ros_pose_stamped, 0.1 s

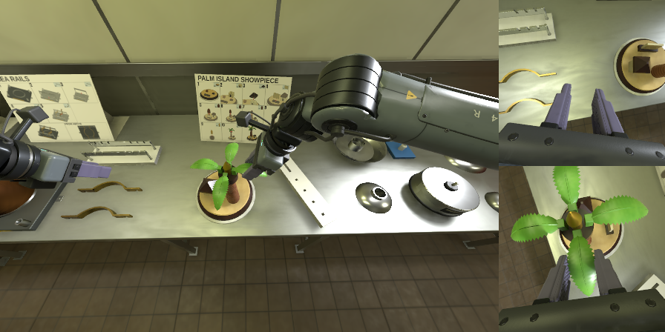R 481 -8 256, 8 45 -89, 98 -18 0, 36. L 467 377 284, 43 -15 -89, -32 -95 0, 32. Base. Camera 231 -2 636, 56 -1 -83, -2 -100 0
right_pose: {position: {x: 0.4810, y: -0.0079, z: 0.2563}, orientation: {x: -0.746, y: -0.622, z: -0.181, w: 0.151}}
right_gripper: {position: 0.0364}
left_pose: {position: {x: 0.4669, y: 0.3769, z: 0.2837}, orientation: {x: 0.959, y: -0.160, z: 0.231, w: 0.038}}
left_gripper: {position: 0.0322}
base: {forward: 0.0000, left: 0.0000, turn_left: 0.000}

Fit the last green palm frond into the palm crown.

right_pose: {position: {x: 0.4810, y: -0.0079, z: 0.2565}, orientation: {x: -0.746, y: -0.622, z: -0.181, w: 0.152}}
right_gripper: {position: 0.0485}
left_pose: {position: {x: 0.4670, y: 0.3769, z: 0.2839}, orientation: {x: 0.959, y: -0.160, z: 0.231, w: 0.038}}
base: {forward: 0.0000, left: 0.0001, turn_left: 0.000}
